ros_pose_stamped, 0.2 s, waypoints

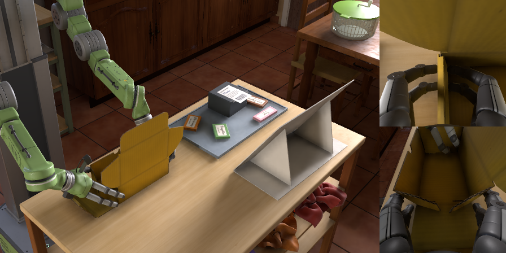R 561 -90 32, 3 76 -65, 100 -4 0, 126, tips 18 -79 144, 18 83 142, -18 73 147, -18 -72 147. L 614 122 23, 57 -3 -82, -6 -100 0, 13, tips 18 15 129, 18 -15 129, -18 -14 129, -18 18 128. Base. Camera 1498 -717 1068, -55 60 -59, 73 69 3
right_pose: {position: {x: 0.5613, y: -0.0897, z: 0.0316}, orientation: {x: -0.655, y: -0.628, z: -0.303, w: 0.292}}
right_gripper: {position: 0.1261}
right_thumb: {thumb_x: 0.0180, thumb_y: -0.0792, thumb_z: 0.1443}
right_index: {index_x: 0.0184, index_y: 0.0834, index_z: 0.1416}
right_middle: {middle_x: -0.0184, middle_y: 0.0728, middle_z: 0.1467}
right_ring: {ring_x: -0.0184, ring_y: -0.0722, ring_z: 0.1468}
left_pose: {position: {x: 0.6136, y: 0.1223, z: 0.0226}, orientation: {x: 0.954, y: -0.028, z: 0.299, w: 0.007}}
left_gripper: {position: 0.0135}
left_thumb: {thumb_x: 0.0180, thumb_y: 0.0146, thumb_z: 0.1295}
left_index: {index_x: 0.0184, index_y: -0.0149, index_z: 0.1291}
left_middle: {middle_x: -0.0184, middle_y: -0.0137, middle_z: 0.1292}
left_ring: {ring_x: -0.0184, ring_y: 0.0175, ring_z: 0.1280}
base: {forward: 0.0000, left: 0.0000, turn_left: 0.000}

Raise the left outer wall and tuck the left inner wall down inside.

right_pose: {position: {x: 0.5613, y: -0.0898, z: 0.0314}, orientation: {x: -0.655, y: -0.627, z: -0.303, w: 0.292}}
right_thumb: {thumb_x: 0.0181, thumb_y: -0.0796, thumb_z: 0.1433}
right_index: {index_x: 0.0184, index_y: 0.0822, index_z: 0.1417}
right_middle: {middle_x: -0.0184, middle_y: 0.0769, middle_z: 0.1452}
right_ring: {ring_x: -0.0184, ring_y: -0.0768, ring_z: 0.1449}
left_pose: {position: {x: 0.6133, y: 0.1226, z: 0.0226}, orientation: {x: 0.954, y: -0.028, z: 0.299, w: 0.006}}
left_gripper: {position: 0.0150}
left_thumb: {thumb_x: 0.0180, thumb_y: 0.0157, thumb_z: 0.1295}
left_index: {index_x: 0.0184, index_y: -0.0148, index_z: 0.1289}
left_middle: {middle_x: -0.0184, middle_y: -0.0147, middle_z: 0.1290}
left_ring: {ring_x: -0.0184, ring_y: 0.0185, ring_z: 0.1279}
